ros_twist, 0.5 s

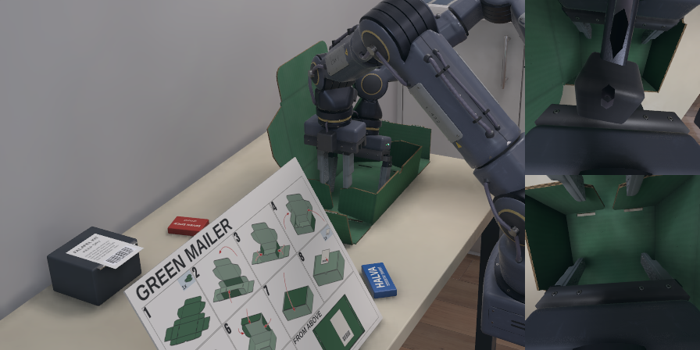R 515 -19 17, -4 35 -94, 99 11 0, 103. L 508 65 85, 1 0 -100, -99 -10 -1, 39. Base. Camera -305 1340 832, 55 -71 -44, -81 -59 -6

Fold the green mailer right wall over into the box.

right_twist: {linear: {x: 0.000, y: 0.000, z: 0.000}, angular: {x: 0.00, y: 0.00, z: 0.00}}
right_gripper: {position: 0.104}
left_twist: {linear: {x: 0.002, y: -0.024, z: -0.026}, angular: {x: 0.01, y: 0.00, z: 0.00}}
left_gripper: {position: 0.013}
cmd_vel: {linear: {x: 0.000, y: 0.000}, angular: {z: 0.000}}
